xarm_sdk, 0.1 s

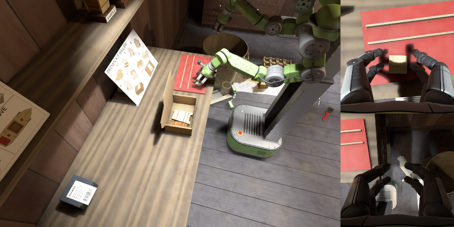R 539 -247 150, 34 0 -94, 0 -100 0, 32, tips 18 -24 146, 18 24 147, -18 24 146, -18 -24 147. L 580 163 45, 50 -5 -87, -10 -100 0, 64, tips 19 40 147, 18 -40 147, -18 -40 147, -18 40 147. Base. Camera 486 1098 996, 17 -54 -83, -96 -27 -3
right.set_servo_cartesian([538.9, -246.6, 150.3, 180.0, -20.0, 0.0])
right.set_gripper_position(213)
right.move_thumb(18.5, -23.7, 146.4)
right.move_index(18.4, 23.9, 146.7)
right.move_middle(-18.4, 24.3, 146.4)
right.move_ring(-18.4, -23.8, 146.5)
left.set_servo_cartesian([580.3, 162.6, 45.3, 180.0, -30.1, -5.6])
left.set_gripper_position(430)
left.move_thumb(18.9, 40.1, 146.6)
left.move_index(18.4, -39.7, 146.8)
left.move_middle(-18.4, -39.9, 146.7)
left.move_ring(-18.4, 40.1, 146.5)
base.move(0.0, 0.0, 0.0)

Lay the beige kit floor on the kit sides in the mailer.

right.set_servo_cartesian([538.8, -246.8, 150.2, 179.9, -20.0, 0.1])
right.move_thumb(18.5, -23.8, 146.4)
right.move_index(18.4, 24.0, 146.7)
right.move_middle(-18.4, 24.0, 146.4)
right.move_ring(-18.4, -24.5, 146.5)
left.set_servo_cartesian([579.9, 162.1, 31.6, 180.0, -30.2, -5.6])
left.set_gripper_position(434)
left.move_thumb(18.9, 40.3, 146.6)
left.move_index(18.4, -39.6, 146.9)
left.move_middle(-18.4, -40.2, 146.8)
left.move_ring(-18.4, 40.0, 145.7)
